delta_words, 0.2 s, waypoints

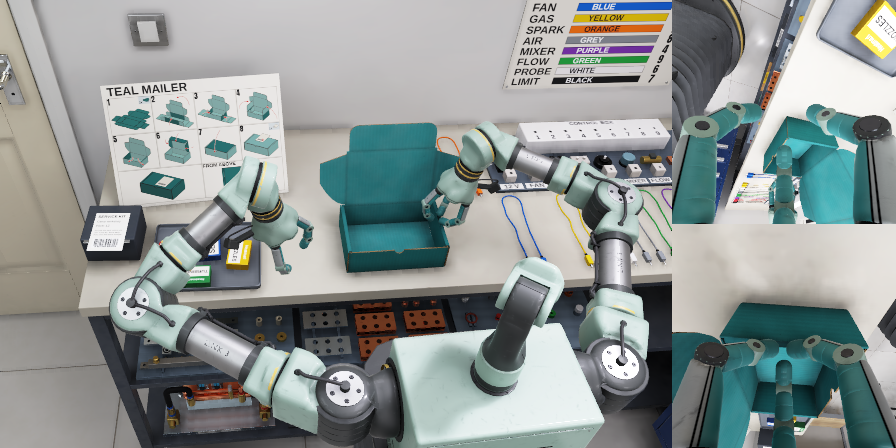R 289 1073 1042, -24 97 3, -35 -6 -94, 14, tips 0 -14 141, 11 6 140, -16 9 144. L -54 986 847, 22 96 17, -84 10 54, 52, tips 0 34 146, 30 -17 147, -30 -17 147. Base. Camera 1977, 3 73 69, 100 -4 0

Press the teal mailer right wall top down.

R left 1 down 14 near 1 tipaway 1 ccw 1 tipright 6 open 19t500490505i510506505m496503501 L left 1 down 1 away 1 tipaway 0 open 1t500500501i500500500m500500500 B500500500
